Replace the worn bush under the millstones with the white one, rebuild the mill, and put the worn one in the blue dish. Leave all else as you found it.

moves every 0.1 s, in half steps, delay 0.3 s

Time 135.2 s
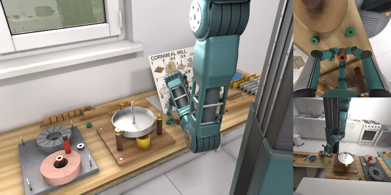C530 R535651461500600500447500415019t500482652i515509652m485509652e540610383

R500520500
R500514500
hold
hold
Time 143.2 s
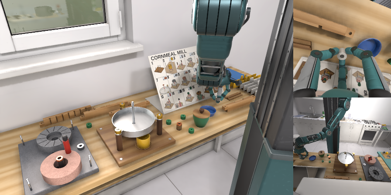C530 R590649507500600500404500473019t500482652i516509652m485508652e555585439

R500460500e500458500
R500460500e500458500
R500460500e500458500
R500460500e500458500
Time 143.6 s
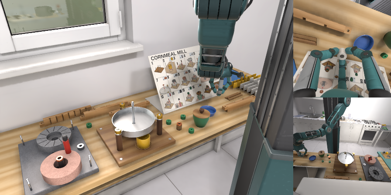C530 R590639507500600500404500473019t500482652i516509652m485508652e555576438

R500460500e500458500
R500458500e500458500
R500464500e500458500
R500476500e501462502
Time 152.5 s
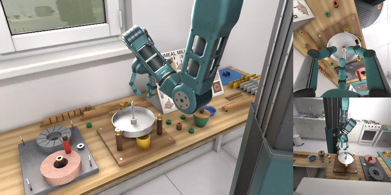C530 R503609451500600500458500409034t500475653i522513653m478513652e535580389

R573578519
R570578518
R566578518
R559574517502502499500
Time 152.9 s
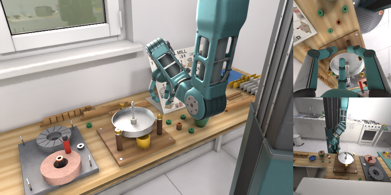C530 R520624457500600500457499410034t500475653i522513653m478513652e540580382

R536560509
R513542505
R503526501
R500512500
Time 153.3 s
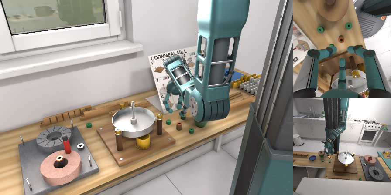C530 R533638460500600499456499410034t500475653i522513653m478513652e541580380

hold
hold
R500524500
R502546499
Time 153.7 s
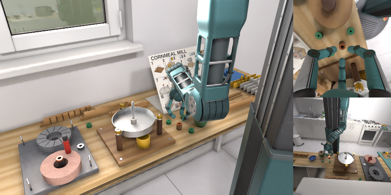C530 R535644461500600500456500410034t500475653i522513653m478513652e540580380

R502548499
R500536500
R500520500
hold
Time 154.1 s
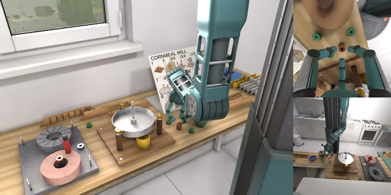C530 R535651461500600500456500410034t500475653i522513653m478513652e540580381

hold
hold
Rt500505500i495497500m504498501
hold
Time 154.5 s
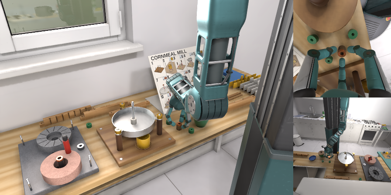C530 R535654461500600500456500410034t500475653i522513653m478513652e540580382

Rt500505500i495497500m504498500
Rt500505500i495497500m505497500
Rt500505500i495497500m505497500
Rt500505500i494497500m505497500
Rt500502499i496498498m503498498
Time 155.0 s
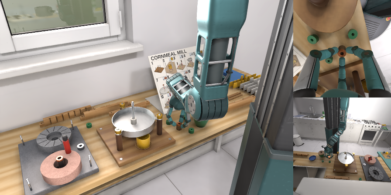C530 R535654461500600500456500410024t500480653i517510653m481511653e540580382

Rt500505497i492495495m507496495
Rt500509495i488493492m511493493
hold
R500490500
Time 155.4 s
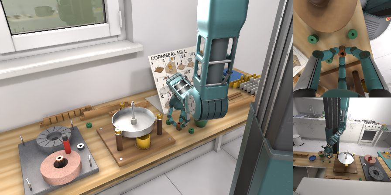C530 R535654461500600500456500410020t500482653i515509654m483510653e540580382

R500470500i489494494
R496448500500496500500
R488432496500490500500
R468428490500486500500
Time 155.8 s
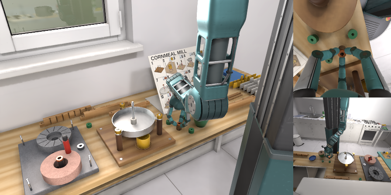C530 R535653461500600500456500410018t500483652i514508652m484509652e540580382

R438434482498482501500
R420440479498478501500
R415442477498478501500
R413442478498480501500
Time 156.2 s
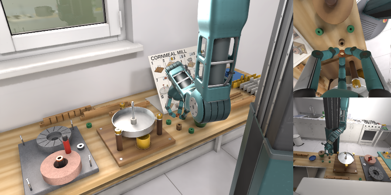C530 R530638459500600501463501407018t500483652i514508652m484509652e541580379

R413442478498480501500
R413442478498478501500
R413442478498478501500
R413442478500478500500
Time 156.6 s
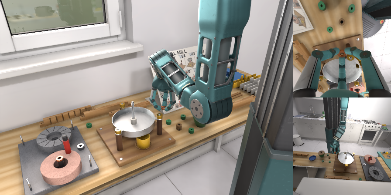C530 R514627454500600500477500403018t500483652i514508652m484509652e541580380

R413442478500480500500
R427462481498482501500
R454496489498484501500
R479516496498488501500
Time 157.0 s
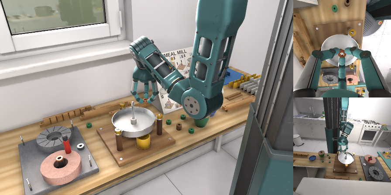C530 R495614449501600501493501400018t500483652i514508652m484509652e536580386

R495514498499494503500
hold
R500502500
hold
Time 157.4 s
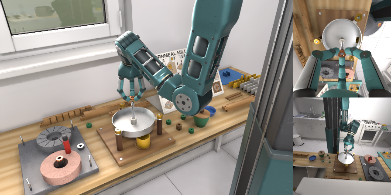C530 R484612446501600500505500400018t500483652i514508652m484509652e532580389

hold
hold
R503504501
R505508502
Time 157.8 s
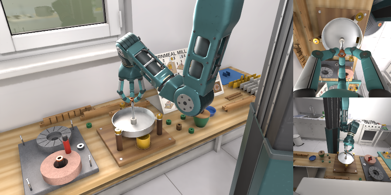C530 R484612446500600500506500400018t500483652i514508652m484509652e532580389

R503512503
R501514502
R500516500
R499514498
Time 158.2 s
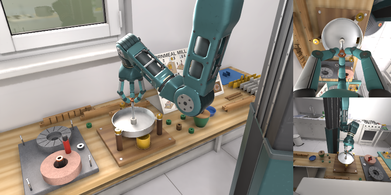C530 R485613446500600500505500400018t500483652i514508652m484509652e533580389

R501510497
hold
Rt500509496i490494495m510493495
hold
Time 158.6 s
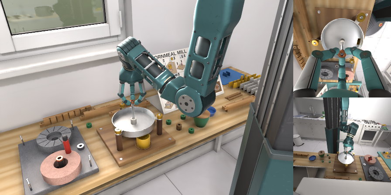C530 R485616446500600500505500400018t500483652i515508652m484509652e533580388

R500502500m510493495
R500520500i490493495m510493495
R500542500m510493495
R500556500m510493495
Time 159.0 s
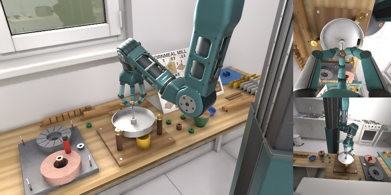C530 R485617446500600500505500400018t500483652i515508652m484509652e534580388

R500558500i489493495m510493495
R500552500m510493495
R500542500m510493495
R500528500i489493494m510493495
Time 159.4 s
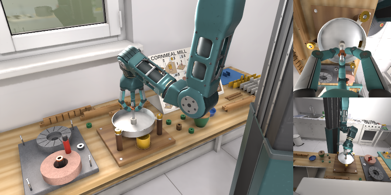C530 R485625446500600500505500400018t500483652i515509652m484509652e535580387

R500518500i489493494m510493495
Ri489493494m510493495
R500502500i489493494m510493495
Ri489493494m510493495
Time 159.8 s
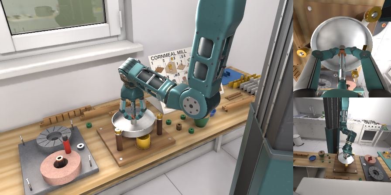C530 R485634446500600500506500400018t500483652i515508653m484509652e536580386

Ri490493494m510493495
Rt500507497i492495496m507494497
Rt500502499i497498499m503498499
Rt500499500i501500500m499500500
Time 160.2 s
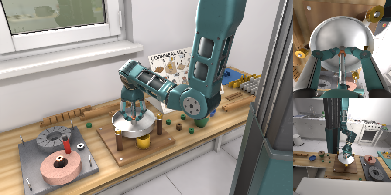C530 R485635446500600500505500400018t500483652i515508652m484509652e536580386

Rt500499500i501501500
Rt500498500i502501500m498501500
R500500500t500498500i502501500m498501500
Rt500494500i506503500m495503500
Rt500489500i510506500m490506500
R500494500t500485500i514508500m487508500
R500472500t500483500i515509500m485509500
R500444500t500482500i516509500m484509500
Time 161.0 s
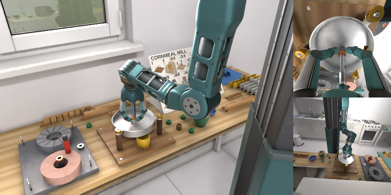C530 R485635446500600500505500400026t500479652i518510653m481511652e536580386

R498426501t500482500i516509500m484510500
R500418500t500482500i516510500m483510500
R497412499499494498500t500482500i517510500m483510500
R488414498499490498500t500482500i517510500m483510500
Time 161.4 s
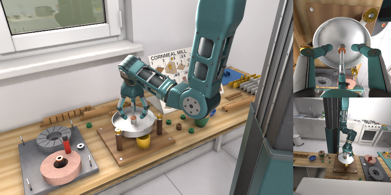C530 R485629446500600500505500400064t500459653i534520653m465520653e536580386

R453442496500484500500t500482499i516509499m484509499
R414474490498480501500t500482499i516509499m484509499
R395492487497476499500t500487500m490506500
R391498487500476500500m495503500
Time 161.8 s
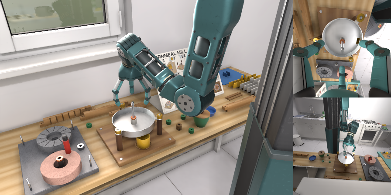C530 R484610446500600501509501400110t500437653i554531653m444532653e532580390

R393498488500478500500t500499500
R395496487500478500500
R395496487501478502500
R395496487499478503500
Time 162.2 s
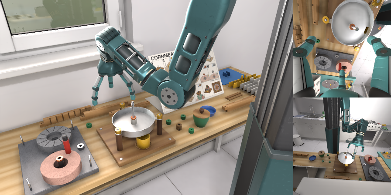C530 R460607443501600500528500404146t500418653i570540652m429541653e515576396

R393498488499478503500
R393498488501476502500
R395496487501476502500
R395496487501478502500
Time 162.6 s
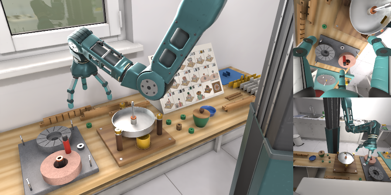C530 R441606440501600500541499409145t500419652i570541652m430541653e504571399

R395500487501478502500
R402506489499478503500
R434520493499482503500
R469532498502486504500
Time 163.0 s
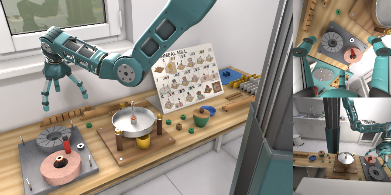C530 R417605437501600500557499418146t500419652i570541652m430541653e488560401

R491526499502492504500
hold
hold
hold
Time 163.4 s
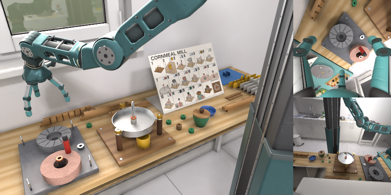C530 R402610435501600500568500427146t500419652i570541652m430541653e477550402

hold
R500508500e500506500
R500520500e498518501
R500534500e498532501
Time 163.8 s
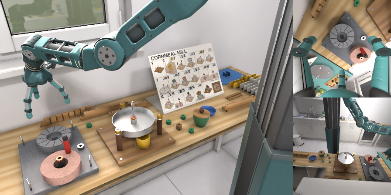C530 R402610435500600500568500427146t500419652i570541652m430541653e477550402

R500546500e498540501
R500550500e498540501
R500544500e498538501
R500538500e498538501
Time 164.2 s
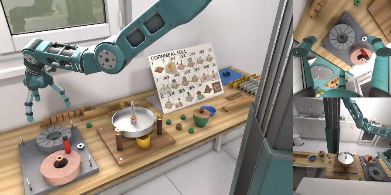C530 R402615435500600500568500427146t500419652i570541652m430541653e477554402

R500538500e498538501
R500536500e500538500
R500536500e500538500
R500538500e500538500
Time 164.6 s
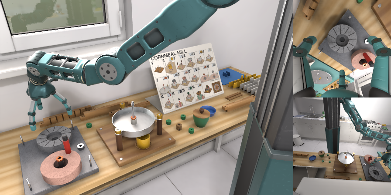C530 R402626435500600500568500427146t500419652i570541652m430541653e477564402

R500538500e500538500
R500536500e500538500
R500536500e500538500
R500536500e500538500
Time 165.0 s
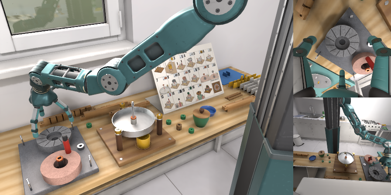C530 R402633435500600500568500427146t500419652i570541652m430541653e477570402

R500526500e500540500
R500512500e500528500
hold
hold
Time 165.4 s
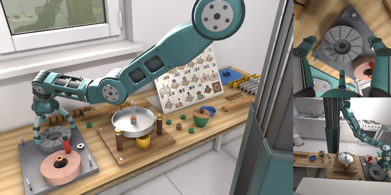C530 R402642435500600500568500427146t500419652i570541652m430541653e477581402

hold
hold
R500524500
R500546500
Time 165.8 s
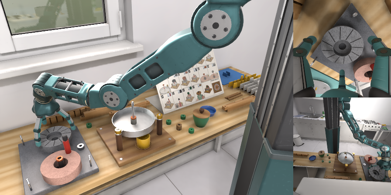C530 R402643435500600500568500427146t500419652i570541652m430541653e477582402

R500548500
R500536500
R500520500
R500506500
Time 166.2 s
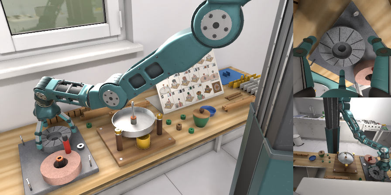C530 R402648435500600500568500427146t500419652i570541652m430541653e477581403

hold
hold
Rt500504500i497499500m502499500
Rt500507500i496497500m504498500
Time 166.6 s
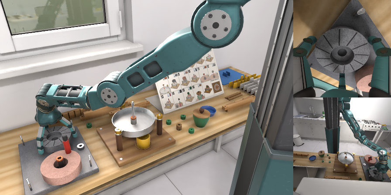C530 R402652435500600500568500427146t500419652i570541652m430541653e476580403

Rm504498500
Ri496498500m504498500
Rt500497500i496498500m504498500
Ri496498500
Ri501500500m503498500
R500500500t500507502i492495502m507496502
Rt500520503i476486503m523487503
Rt500531502i461478499m537479500
Rt500532501i458476498m541477498
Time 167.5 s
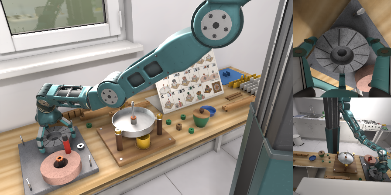C530 R402652435500600500568500427134t500422652i565537652m436537653e476580403

hold
R500496500i459477497
R500488500
R500478500
R498470501
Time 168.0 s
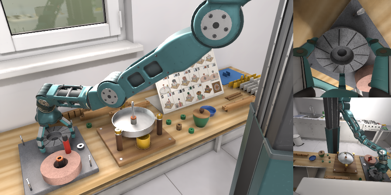C530 R403652435500600500568500427128t500427653i562536653m438536653e476580403

R498468501
R500472500
hold
hold
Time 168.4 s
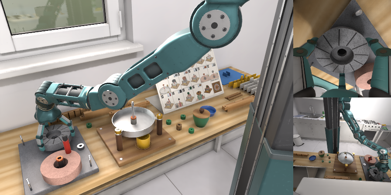C530 R402649435500600500568500427128t500427653i562536653m438536653e477582402

hold
R500488500
R502478499e498486501
R502464499e498470501
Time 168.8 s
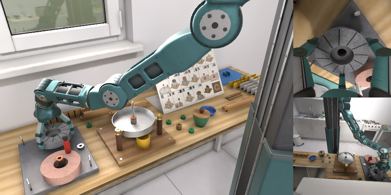C530 R402648435500600500568500427128t500427653i562536653m438536653e477582402

R500450500e498458501
R502442499e500458500
R502436499e500458500
R502444499i459478497e500456500
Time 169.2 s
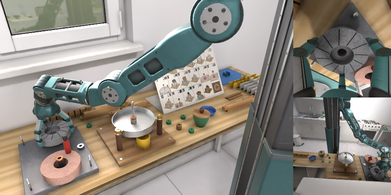C530 R402643435500600500568500427128t500427653i562536653m438536653e477579402

R502448499i459478497e498454501
R502448499i459478497e498454501
R502448499i459478497e498454501
R502450499i459478497e498454501
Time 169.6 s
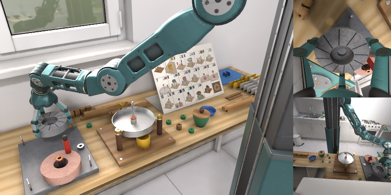C530 R402632435500600500568500427128t500427653i562536653m438536653e477570402

R502448499i459478497e498454501
R502448499i459478497e498454501
R502454499i459478497e498454501
R502466499i459478497e498460501
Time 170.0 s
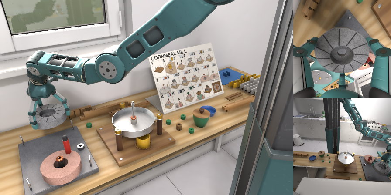C530 R402621435500600500568500427128t500427653i562536653m438536653e477557402

Ri458478497
Ri458478497m541478497
Ri458478497m541478497
Ri458479497m541478497
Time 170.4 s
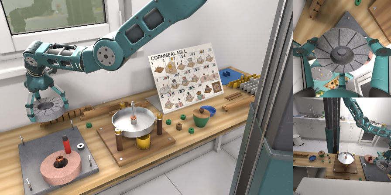C530 R402615435500600500568500427128t500427653i562536653m438536653e477549402

Ri458479497m541478497
R502488499i458479497m541478497
R511472500500506500500i458479497m541478497
R524454501500514500500i458479497m541478497
R554458506500520500500i458479497m541478497
